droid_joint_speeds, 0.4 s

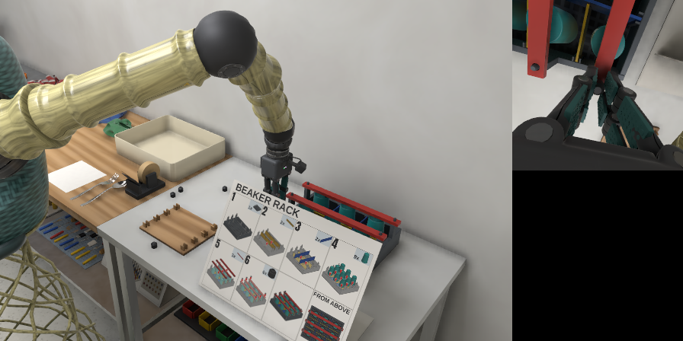R joints 125 38 25 103 -65 -47 -64, 731 -330 138, -1 0 -100, -97 -23 1, 13. Torso joints 774. Camera -37 -1252 926, 52 69 -50, 81 -59 2

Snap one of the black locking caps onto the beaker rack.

[-0.05, -0.02, -0.01, -0.02, -0.01, 0.05, 0.00, 1.00, 0.000]
